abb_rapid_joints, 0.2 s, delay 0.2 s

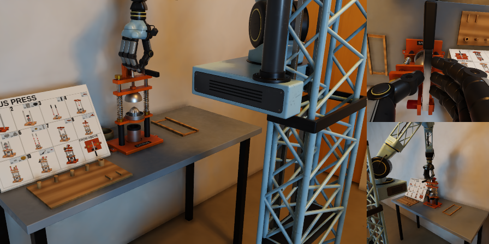R joints 36 37 52 118 -38 44 -51, 622 71 345, 0 6 -100, 0 100 6, 8, tips 0 -18 175, 30 13 178, 0 13 178, -30 13 178. Torso joints 617. Base. Camera -520 963 629, 66 -67 -34, -71 -71 1
MoveAbsJ [35.5,36.8,52.0,117.8,-37.8,43.6,-50.7], vmax, fine, tool0;
g_MoveTo 8.5;
Set_thumb [0.0,-18.3,175.5];
Set_index [30.3,13.2,178.5];
Set_middle [0.0,13.4,177.8];
Set_ring [-30.3,13.2,178.1];
Set_torso [616.6];
Set_base [0.0,0.0,0.0];

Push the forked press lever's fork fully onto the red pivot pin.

MoveAbsJ [35.0,37.6,51.6,116.5,-37.9,44.2,-51.0], vmax, fine, tool0;
g_MoveTo 0.0;
Set_thumb [0.0,0.7,167.2];
Set_index [30.3,2.3,174.0];
Set_middle [0.0,5.2,174.5];
Set_ring [-30.3,2.7,174.3];
